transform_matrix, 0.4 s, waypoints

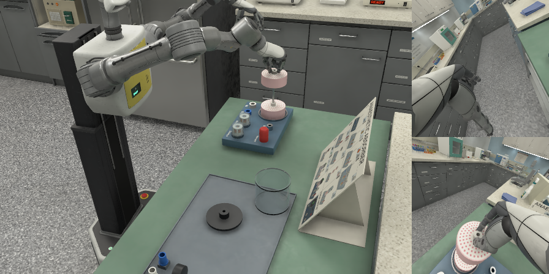R 638 179 246, -5 29 -95, 99 16 0, 6, tips 16 34 134, 19 65 136, 7 49 68, -12 46 60. L 444 540 274, -1 -1 -100, -93 -36 1, 104, tips 9 10 133, 25 -112 135, 7 -113 135, -11 -113 131. Base. Camera 888 -1304 954, -29 77 -56, 95 31 -7
right matrix: -0.153 0.987 -0.050 0.638 0.943 0.161 0.292 0.179 0.297 -0.002 -0.955 0.246; gripper: 0.006; thumb: 0.016 0.034 0.134; index: 0.019 0.065 0.136; middle: 0.007 0.049 0.068; ring: -0.012 0.046 0.060
left matrix: 0.361 -0.933 -0.005 0.444 -0.933 -0.361 -0.006 0.540 0.003 0.007 -1.000 0.274; gripper: 0.104; thumb: 0.009 0.010 0.133; index: 0.025 -0.112 0.135; middle: 0.007 -0.113 0.135; ring: -0.011 -0.113 0.131
base: 0.000 0.000 0.000

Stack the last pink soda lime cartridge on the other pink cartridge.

right matrix: -0.144 0.988 -0.049 0.638 0.944 0.152 0.292 0.179 0.296 -0.004 -0.955 0.238; gripper: 0.000; thumb: 0.022 0.053 0.128; index: 0.020 0.045 0.128; middle: 0.007 0.048 0.067
left matrix: 0.361 -0.933 -0.005 0.444 -0.933 -0.361 -0.005 0.540 0.003 0.007 -1.000 0.275
